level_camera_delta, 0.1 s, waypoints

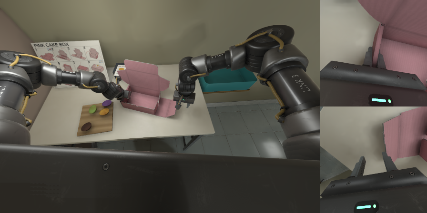R 140 607 363, 10 99 7, -96 8 26, 50. L -227 651 473, 13 85 50, 97 1 -26, 9. Base. Head 3 60. Camera 682, 0 87 50, 100 0 0

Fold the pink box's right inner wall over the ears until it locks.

R471492512525500505501 L501513502505501498499 B500500499 E499498
